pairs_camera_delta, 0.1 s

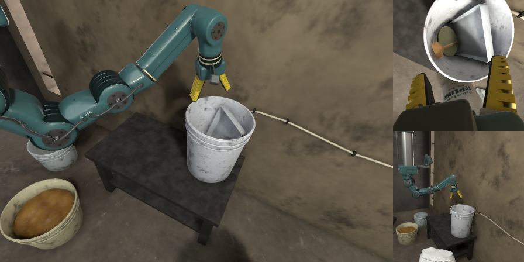R 48 -129 677, 6 57 82, 93 -34 16, 92. Base. Camera 829, 10 -72 -69

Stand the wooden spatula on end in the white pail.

position x=-1 y=-5 z=-6 rotation rx=-0.3 ry=-0.4 rz=+0.4 grip=+1 | base forward=+0 left=+0 turn_left=+0.0
